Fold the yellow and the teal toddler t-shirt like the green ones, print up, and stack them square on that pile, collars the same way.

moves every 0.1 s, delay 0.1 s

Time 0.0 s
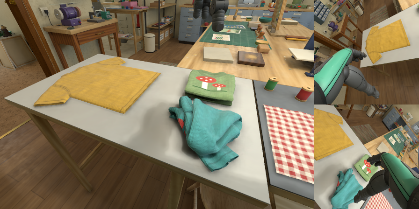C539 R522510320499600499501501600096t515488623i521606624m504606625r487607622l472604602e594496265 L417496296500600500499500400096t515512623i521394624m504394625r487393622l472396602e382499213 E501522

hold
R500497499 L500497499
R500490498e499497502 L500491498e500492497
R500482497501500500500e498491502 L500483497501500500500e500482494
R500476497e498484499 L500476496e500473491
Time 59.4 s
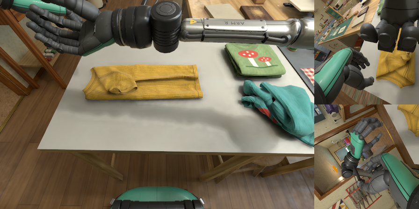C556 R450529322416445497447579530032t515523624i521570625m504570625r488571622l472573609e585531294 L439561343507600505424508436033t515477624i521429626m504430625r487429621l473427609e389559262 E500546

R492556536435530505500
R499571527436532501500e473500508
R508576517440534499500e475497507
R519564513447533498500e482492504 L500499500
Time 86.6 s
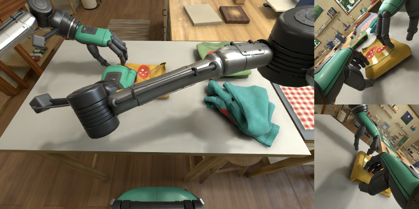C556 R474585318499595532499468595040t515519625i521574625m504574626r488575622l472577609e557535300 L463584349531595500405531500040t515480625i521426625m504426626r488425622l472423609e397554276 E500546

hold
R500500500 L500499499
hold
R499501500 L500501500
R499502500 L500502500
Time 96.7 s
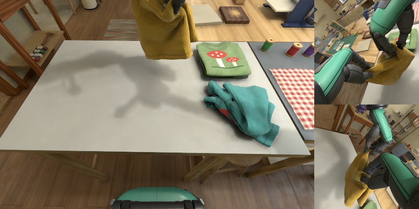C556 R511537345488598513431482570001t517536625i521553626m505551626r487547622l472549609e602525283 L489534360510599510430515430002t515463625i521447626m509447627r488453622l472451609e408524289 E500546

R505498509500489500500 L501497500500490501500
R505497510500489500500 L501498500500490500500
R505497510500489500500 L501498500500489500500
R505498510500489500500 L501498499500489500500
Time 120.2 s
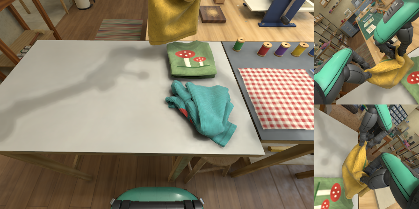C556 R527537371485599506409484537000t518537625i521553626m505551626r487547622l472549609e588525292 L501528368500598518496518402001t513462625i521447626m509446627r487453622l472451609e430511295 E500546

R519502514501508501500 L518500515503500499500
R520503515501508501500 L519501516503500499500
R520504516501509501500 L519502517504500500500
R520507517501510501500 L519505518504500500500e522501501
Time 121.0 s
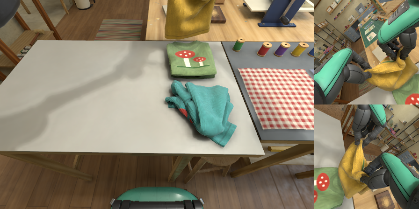C556 R542541384483598512420480557000t518537625i521553626m505551626r487547622l472549609e590527291 L515532382501597526497526404001t513462625i521447626m509446627r487453622l472451609e446512297 E500546

R502517501e506506497 L501517500503500500500
R500515500 L499516499
R500512499 L499513499502500499500
L500507499
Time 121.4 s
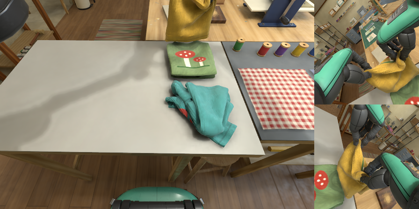C556 R543548385483598513422479559000t517537625i521553626m505551626r487547622l472549609e592530290 L517538383501595530497530405001t513462625i521447627m509445628r487453622l472451609e446515298 E500546

L500502499
hold
hold
R500500500
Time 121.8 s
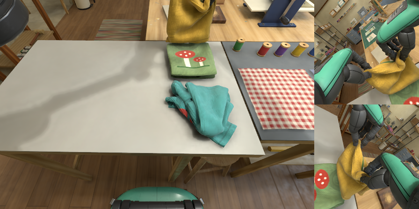C556 R543549385483598513422479559000t517537625i521553626m505551626r487547622l472549609e593531290 L517540383501595531497531405001t513462625i521447626m509445628r487453622l472451609e445517298 E500546

hold
hold
hold
hold
hold
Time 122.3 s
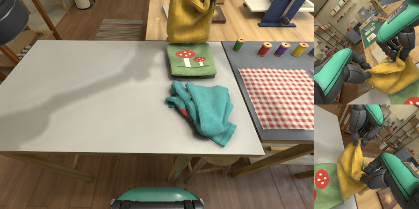C556 R543549385483598513422479559000t517537625i521553626m505551626r487547622l472549609e593531290 L517540383501595531497531405001t513462625i521447627m509445628r487453622l472451609e444517298 E500546

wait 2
R500500499500501500500
hold
L500500499
R501501498500499500500 L499501497
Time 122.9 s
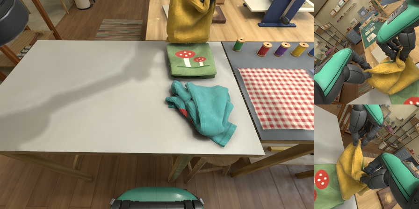C556 R543550385483598513423479560000t517537625i521553626m505551626r487547622l472549609e593531290 L517540383501595531497531405001t513462625i521447626m509445628r487453622l472451609e445517298 E500546

R501503495500497500500 L499504494
R501506492500495500500 L499507491
R500507490501495501500 L500509488
R501508488501494501500 L500510486
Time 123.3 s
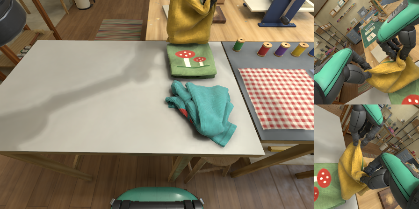C556 R543551383483598512421479557000t518537625i521553626m505551626r487547622l472549609e594532289 L516542381501595531497531405001t513462625i521447626m509445628r487453622l472451609e443517298 E500546

R501509488501493501500 L500511486
R501510487501493501500 L501512485
R501510487500493501500 L500512486
R501509487500493502500 L500512486e494501500
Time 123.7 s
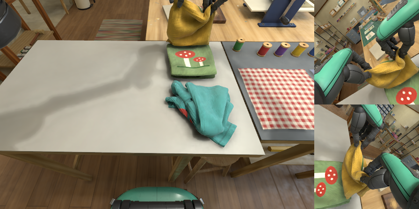C556 R543555378480597512416477549000t518537625i521553626m505551626r487547622l472549609e598536287 L517546375501595531497531405001t513462625i521447626m509445628r487453622l472451609e439519298 E500546

R500509488501493502500 L500513486
R501510488501494502500 L500513485500500500500
R500510487501494502500 L500513485
R501511487500494502500 L500512486501500500500
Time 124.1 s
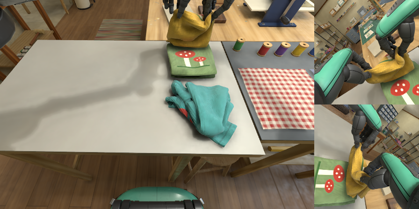C556 R543558373476597511412474541000t518537625i521553626m505551626r487547622l472549609e600539284 L517551370501595532497532405001t513462625i521447626m509445628r487453622l472451609e436520298 E500546

R501510487500493502500 L500512486
R501510488500493502500 L500513486
R500510488501494502500 L500513486501500500500
R501511488501494502500e507504493 L500514487
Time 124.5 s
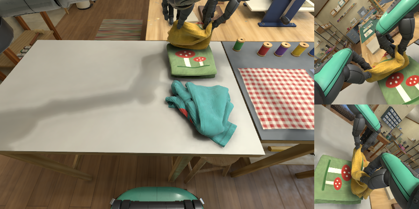C556 R544563368473596510410471532000t518537625i521553626m505551626r487547622l472549609e603543282 L517557364501594533497533406001t513462625i521447626m509445628r487453622l472451609e434523298 E500546

R501511488501494502500 L500513487501500500500
R501510488501494503500 L500513487502500500500e495501499
R500510488500494503500 L500513487503500500500e495501499
R501511488500494503500 L500514487503500500500e497505500
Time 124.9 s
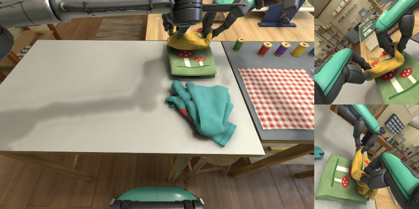C556 R544567363469595509409468524000t518537625i521553626m505551626r488547622l472549609e606545279 L517562359501594535497535406001t513462625i521447626m509445628r487453622l472451609e433525298 E500546

R501511488500494504500 L500515486502500500500
R501512489501494504500 L500515487502500500500
R501511490501494504500 L500513488503500500500
R501511490501494504500 L500514488503500500500
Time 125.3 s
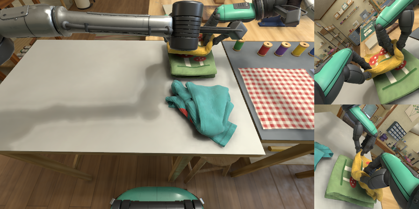C556 R544571358463593507409463516000t518537625i521553626m505551626r488547622l472549609e607548276 L517568354501592539498539408001t513462625i521447626m509445628r487453622l472451609e432527298 E500546

R501511490500494504500 L500515489504501500500
R501512491500495504500 L500516490504500500500
R501512492500495504500t503543475 L499516490504500500500
R501511493500495504500 L500515491504500500500e502505500
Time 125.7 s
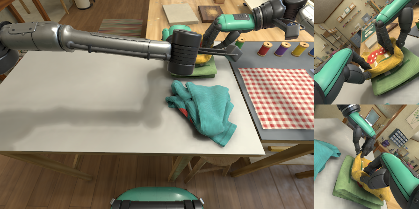C556 R544576354458591504410458509000t518537625i521553626m505551626r488547622l472549609e608552275 L517574350501590544497544410001t513462625i521447626m509445628r487453622l472451609e431531298 E500546

R500509494500496503500 L500513493504500500500
R499508496500497502500 L500510495503500500500
R500506497500497501500 L500508496502500500500
R500504498
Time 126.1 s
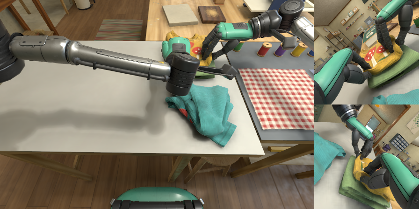C556 R544580352454589502412453504000t518537625i521553626m505551626r488547622l472549609e607554274 L517579348501587549498549413001t513462625i521447627m509445628r487453622l472451609e432533298 E500546

Li497528486
R499503500499500500500
hold
hold
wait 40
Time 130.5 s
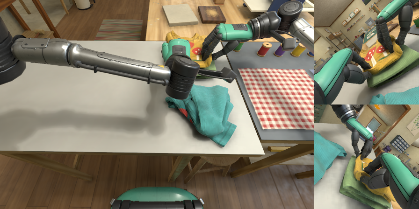C556 R544580352453588502412453502000t518537625i521554626m505551626r488547622l472549609e607555274 L517580347501586551498551414001t513462625i522446627m509445628r487453622l472451609e432534298 E500546

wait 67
R500502498 L500503499
R500501497 L500502498
R499500497 L500501497
R499499497 L500500497
R500498496 L500499496
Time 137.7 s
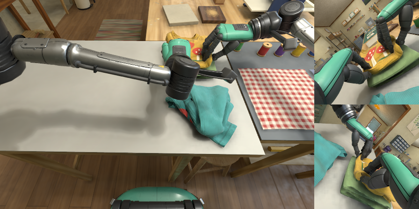C556 R544580351453588502412453503000t518537625i521554626m505551626r488547622l472549609e607555274 L517579347501586551498551414001t513462625i522446627m509445628r487453622l472451609e432533298 E500546

R500498496 L501498496
R500497497 L501498497
R500497497 L501498497
hold
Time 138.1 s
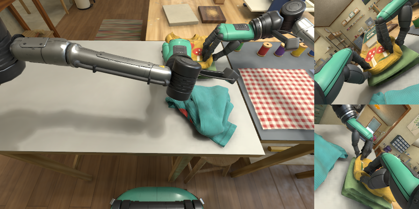C556 R544579350453588501412453503000t518537625i521554626m505551626r488547622l472549609e608554273 L518579345501587550498550414001t513462625i522447627m509445628r487453622l472451609e432533298 E500546

hold
hold
R501500500t503542477 L500500499t508456475i497527487m496516491r500499500
R502500500t501530485i499484492m500495495r499506501l499506501 L500500498t506469485i498517493m495509495r499493501l499494501
R503501500t498504497i500504499m499511500r500514501l498515501 L500501497499500500500t503496496i500497498m495494497r499484501l498484502
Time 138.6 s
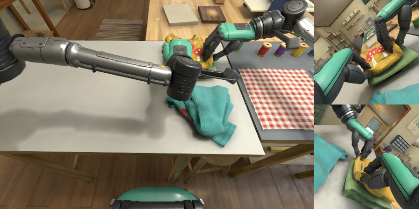C556 R544579350453588501412453503000t518537625i521554626m505551626r488547622l472549609e609554272 L518578345501587550498550413001t513462625i522446627m509445628r487453622l472451609e432533298 E500546

R503501500500500499500t496484500i500517500m499518500r500524501l499522501 L499501497497500500500t503515500i500483500m497485499r499477500l500478501
R503500500500500496500t496480500i498519499m500515499r500519500l501521499 L499499497493500500500t503520500i499481499m499486498r500482499l501484500
R502498499500500492500t497478500i499518498m500516499r501510499 L500498498490500500500t502522501i498481498m499485499r502491499l500489499
R501498499500500490500t499491500i500508499m500508500r500506499 L500498499489500501500t500510500i499492499m499493499r501494499l501493499e499494500
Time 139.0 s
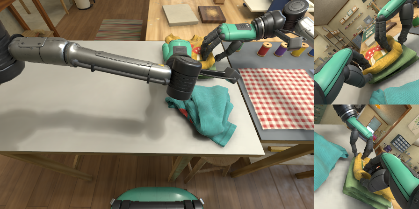C556 R546579350455589501411455503024t516527624i521567626m504566626r487568623l471569610e609554272 L517579343501589546498546411023t515471624i522433626m505432626r486432622l471431611e431533298 E500546

R501499500500500490500t500499500i500501500 L500498498490500501500t500502500i500498500m500498500
R502498500500500491500 L500497498492500500500m500501500
R502498500500500493500i500498500 L500498498493500500500t500498500i500502500
R502498500500500494500t500501500 L499499498494500500500i500501500
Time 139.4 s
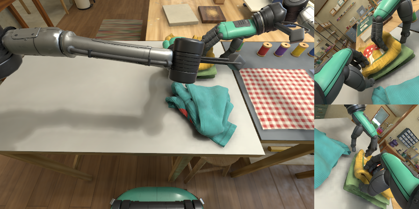C556 R547579350467594501406467503040t515519624i521574625m504574625r487573622l472575609e609551274 L518578342501594533497533406040t515481624i521426626m504426625r487427621l472424610e431532298 E500546

R503499500500500495500 L500499497495500500500
R503499499500500495500 L500499497495500500500
R503499499500500496500 L500499497496500501500
hold
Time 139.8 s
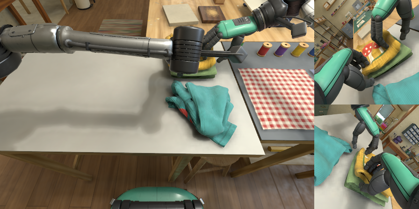C556 R548578349475597501403475503039t515520624i521573625m504574625r487574622l472575609e609549274 L518578341501597525497525403038t515480624i521426626m504427625r487427621l472424610e431531298 E500546

R500500500500500499500 L500499499499500500500
R500500500
hold
hold
